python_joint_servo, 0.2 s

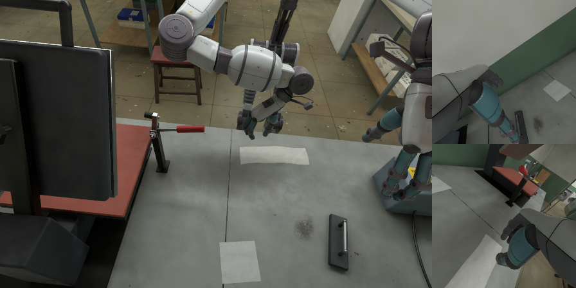R joints 81 32 -99 117 48 -115 162, 530 -97 877, 8 2 -100, 28 -96 0, 36, tips 21 30 153, 30 86 154, 6 86 154. L joints 96 31 -71 86 53 -81 52, 859 89 1185, 0 0 -100, -100 0 0, 119, tips 22 14 152, 30 -130 154, 6 -130 154. Torso joints 538. Camera 1168 -258 1574, -63 -1 -78, -8 99 6
right.servo_j([1.410, 0.550, -1.722, 2.040, 0.830, -2.012, 2.823])
right.gripper.move(0.036)
right.move_thumb(0.021, 0.030, 0.153)
right.move_index(0.030, 0.086, 0.154)
right.move_middle(0.006, 0.086, 0.154)
left.servo_j([1.676, 0.542, -1.246, 1.499, 0.929, -1.412, 0.899])
left.gripper.move(0.119)
left.move_thumb(0.022, 0.014, 0.152)
left.move_index(0.030, -0.130, 0.154)
left.move_middle(0.006, -0.130, 0.154)
torso.move(0.538)

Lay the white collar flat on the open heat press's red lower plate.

right.servo_j([1.415, 0.506, -1.739, 1.995, 0.871, -2.009, 2.890])
right.move_thumb(0.022, 0.029, 0.153)
left.servo_j([1.676, 0.543, -1.246, 1.500, 0.929, -1.412, 0.900])
